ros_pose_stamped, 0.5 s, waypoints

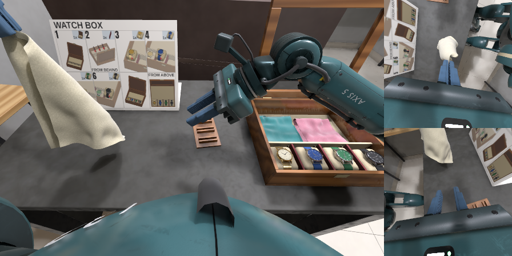R 369 31 177, -5 76 -65, 100 8 3, 28. L 330 287 358, 1 -18 -98, -100 -9 0, 2. Base. Head 6 49. Camera 107 8 432, 66 7 -75, 10 -100 0
right_pose: {position: {x: 0.3692, y: 0.0310, z: 0.1771}, orientation: {x: -0.611, y: -0.671, z: -0.293, w: 0.301}}
right_gripper: {position: 0.0278}
left_pose: {position: {x: 0.3302, y: 0.2867, z: 0.3584}, orientation: {x: 0.735, y: -0.672, z: 0.066, w: 0.063}}
left_gripper: {position: 0.0018}
base: {forward: 0.0000, left: 0.0000, turn_left: 0.000}
head: {pan: 0.100, tilt: 0.851}

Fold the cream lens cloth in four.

right_pose: {position: {x: 0.3691, y: 0.0308, z: 0.1769}, orientation: {x: -0.611, y: -0.671, z: -0.293, w: 0.301}}
left_pose: {position: {x: 0.3302, y: 0.2867, z: 0.3585}, orientation: {x: 0.735, y: -0.672, z: 0.067, w: 0.062}}
left_gripper: {position: 0.0017}
head: {pan: 0.101, tilt: 0.851}
